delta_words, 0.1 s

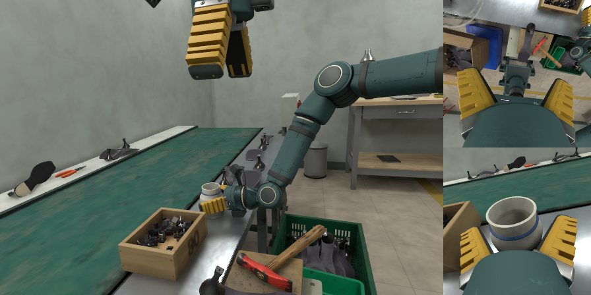R -59 351 726, -90 19 39, 39 0 92, 87. L 6 -3 323, 0 100 0, 32 0 95, 87. Camera 400, -2 25 97, 100 6 0

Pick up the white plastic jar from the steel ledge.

R right 0 close 29 L right 0 open 1
